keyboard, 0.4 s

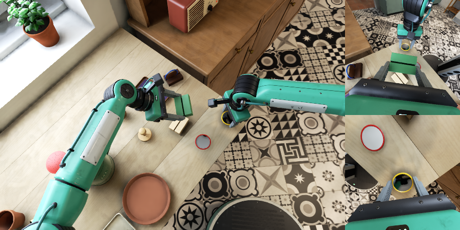R 154 791 298, -8 100 -3, -30 0 95, 59. L -31 656 288, 73 68 10, 13 1 -99, 69. Camera 816, -7 93 37, 100 8 0

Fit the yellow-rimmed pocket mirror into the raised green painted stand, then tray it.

R> a11 r60 k2 e1 j7 x19 L> x19
